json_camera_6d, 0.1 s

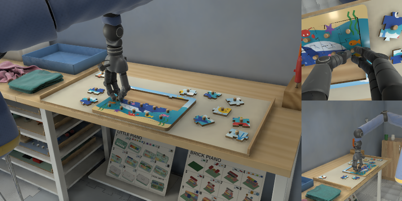R -131 -21 1277, 4 90 43, -71 -28 65, 1, tips 0 -12 177, 15 14 179, -15 9 177. Camera 570, -4 -90 -43
{"arm": {"position": [-0.131, -0.021, 1.277], "rotation": [-0.707, 0.327, -0.627, -0.706, -0.282, 0.649], "gripper": 0.001, "thumb": [0.000, -0.012, 0.177], "index": [0.015, 0.014, 0.179], "middle": [-0.015, 0.009, 0.177]}}

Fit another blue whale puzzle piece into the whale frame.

{"arm": {"position": [-0.131, -0.019, 1.278], "rotation": [-0.707, 0.327, -0.627, -0.707, -0.282, 0.649], "gripper": 0.000, "thumb": [0.000, -0.012, 0.176], "index": [0.015, 0.012, 0.178], "middle": [-0.015, 0.010, 0.177]}}
